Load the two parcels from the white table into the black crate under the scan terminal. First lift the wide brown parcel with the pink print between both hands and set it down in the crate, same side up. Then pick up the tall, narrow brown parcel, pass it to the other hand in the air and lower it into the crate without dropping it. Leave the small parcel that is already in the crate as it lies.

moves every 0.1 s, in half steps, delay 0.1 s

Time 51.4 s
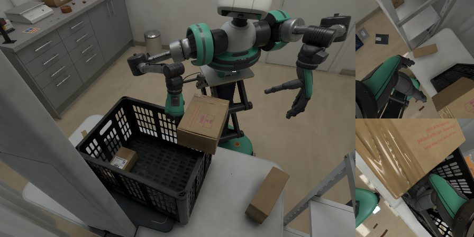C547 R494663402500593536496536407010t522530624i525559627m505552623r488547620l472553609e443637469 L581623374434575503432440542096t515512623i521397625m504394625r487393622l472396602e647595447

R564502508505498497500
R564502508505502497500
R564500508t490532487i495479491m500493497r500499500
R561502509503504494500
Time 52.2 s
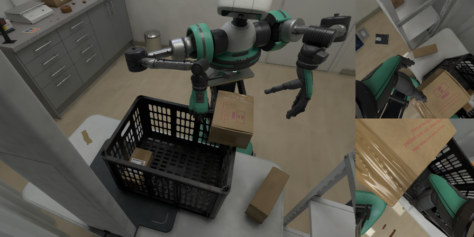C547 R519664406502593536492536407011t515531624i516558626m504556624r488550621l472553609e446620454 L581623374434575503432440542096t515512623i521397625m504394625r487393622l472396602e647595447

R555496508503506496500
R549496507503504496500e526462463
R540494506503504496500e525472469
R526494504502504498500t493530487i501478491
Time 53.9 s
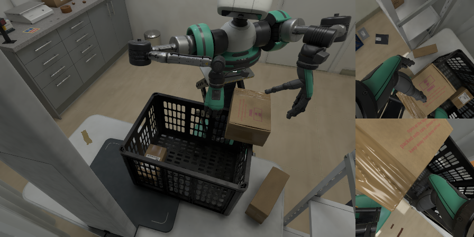C547 R534663408505593536485536408012t514529624i522557627m504555623r488550621l472553609e454606442 L581623374434575503432440542096t515512623i521397625m504394625r487393622l472396602e647595447

R500496500t498507498i499496498m500498499r500499500
R500494500t499500500i498501500m499501500r500501500l500501500
R500492500t499499500i498502500m499502500r500502500l500502500
R500492500t499498500i498502500m500503500r500502500l500503500
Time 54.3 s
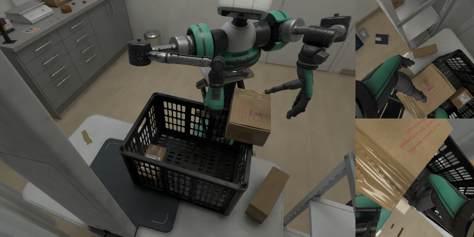C547 R534663408506593536485536408015t515527625i521559627m503556623r488551621l472554609e454607442 L581623374434575503432440542096t515512623i521397625m504394625r487393622l472396602e647595447

R500494500t499499499i498502499m500503500r500503500l500503500
R500494500t499496499i499507499m500507501r500508500l500508500
R500484500t500492499i501513499m500513501r500517500l500513500
R500472500t500488500i501516500m500514502r500521500l499520500
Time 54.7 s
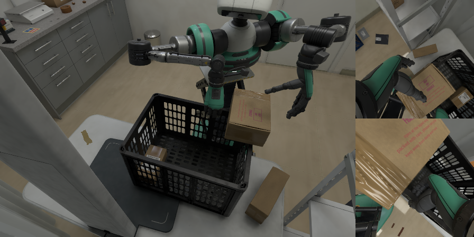C547 R534662408506593537485537408022t514525624i519564626m504561623r488557621l472559609e454606443 L581623374434575503432440542096t515512623i521397625m504394625r487393622l472396602e647595447

R498454500502508500500t501485500i501517499m500519501r500522501l499520501
R497444495504516499500t500484500i501517500m500520501r500522500l498522499
R495450491504526499500t500483500i501517500m500521501r500517501l500519497
R496462487505534497500t500482500i501518500m501520500r500519500l501517495
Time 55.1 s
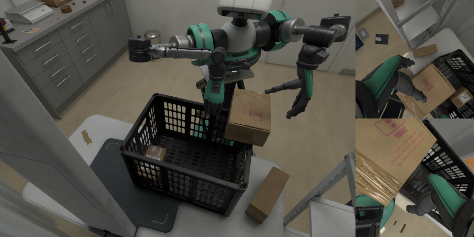C547 R534651407511592537476539411067t515505624i521588626m503587625r488587622l471588609e455603443 L581623374434575503432440542096t515512623i521397625m504394625r487393622l472396602e647595447

R496468487505540497500t501485500i500517499m501519500r500518500l501515494
R494470487507540497500t501489498i500512498r500512499l501510495e509488493
R494472487507540497500m500507500r500508499l500506497e509492491
R494472487507540497500t500497499
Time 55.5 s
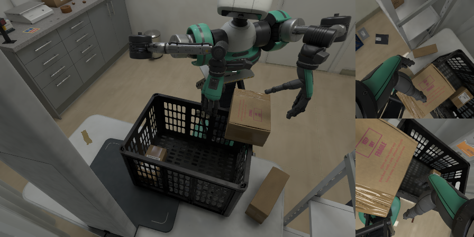C547 R533645404523590536454543423096t515489623i521603625m504605626r488604622l472602604e457600442 L581623374434575503432440542096t515512623i521397625m504394625r487393622l472396602e647595447

R496472487506540499500i500503499r500503500
R498472488506540499500
R498474488505538497500
R500476486505538497500
